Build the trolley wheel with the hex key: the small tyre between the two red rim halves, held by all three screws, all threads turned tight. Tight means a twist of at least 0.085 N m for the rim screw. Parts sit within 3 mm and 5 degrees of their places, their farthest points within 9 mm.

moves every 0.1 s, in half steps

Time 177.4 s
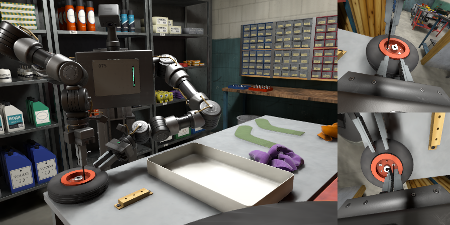C513 R426589454500600500578500437004e375488468 L433599469434539435430500571028e542568531

R500504500500432500500
R500508498500462500500
R500510498
R500510498500498500500
hold
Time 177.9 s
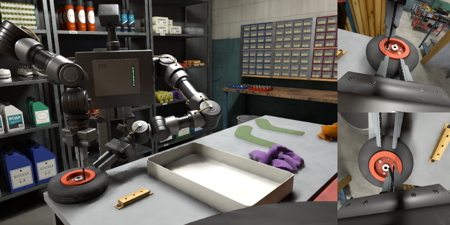C513 R426590454500600500591500458004e376487468 L433599470434539435430500571028e542568531

hold
R500502498500522500500
R500502498500548500500
R500502500500580500500
R500502500500602500500
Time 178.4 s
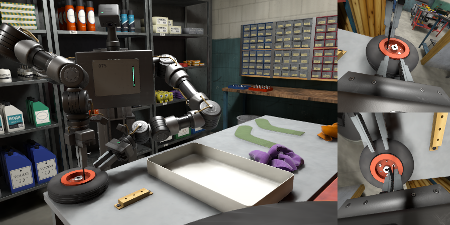C513 R426590454500600499567499426004e375489468 L433599470434539435430500571028e542568531

R500502500502614498500
R498502500502616498500
R500502500500616498500e490518495
R500502500500616500500
R500502500502616500500
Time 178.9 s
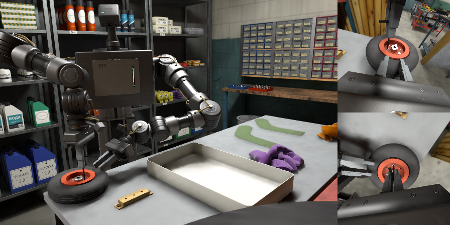C513 R426590454500600499472499404004e372494466 L433599470434539435430500571028e542568531

R500502500502616498500
R500502500502616498500
R500502500500616500500e492514497
R500502500500616500500
R502502500500616500500e502498500
